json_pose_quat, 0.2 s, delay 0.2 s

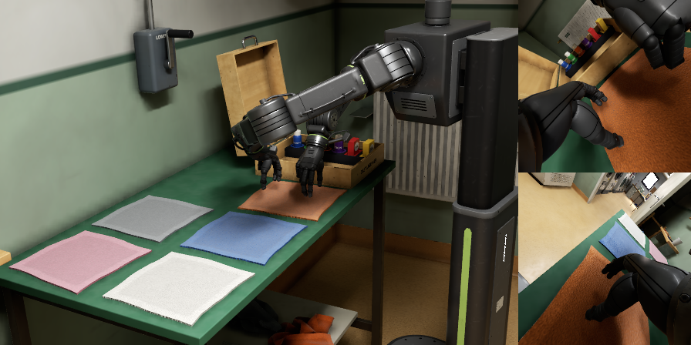R 320 176 867, 0 -1 -100, -19 98 -1, 66, tips 12 0 105, 20 79 106, 6 78 106, -9 34 55, -18 33 50. L 455 206 868, 0 1 -100, -19 98 1, 65, tips 13 -1 105, 20 -78 105, 5 -78 105, -9 -34 55, -18 -32 50. Base. Camera -709 1580 1532, 62 -71 -33, -76 -65 -4
{"right": {"position": [0.320, 0.176, 0.867], "rotation": [0.001, -0.095, 0.995, -0.007], "gripper": 0.066, "thumb": [0.012, 0.000, 0.105], "index": [0.020, 0.079, 0.106], "middle": [0.006, 0.078, 0.106], "ring": [-0.009, 0.034, 0.055], "little": [-0.018, 0.033, 0.050]}, "left": {"position": [0.455, 0.206, 0.868], "rotation": [0.001, 0.093, -0.996, -0.005], "gripper": 0.065, "thumb": [0.013, -0.001, 0.105], "index": [0.020, -0.078, 0.105], "middle": [0.005, -0.078, 0.105], "ring": [-0.009, -0.034, 0.055], "little": [-0.018, -0.032, 0.050]}, "base": [0.000, 0.000, 0.000]}

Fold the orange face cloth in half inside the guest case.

{"right": {"position": [0.321, 0.176, 0.839], "rotation": [0.002, -0.095, 0.995, -0.007], "gripper": 0.065, "index": [0.020, 0.078, 0.106], "middle": [0.005, 0.078, 0.106]}, "left": {"position": [0.455, 0.205, 0.839], "rotation": [-0.001, 0.097, -0.995, -0.010]}}
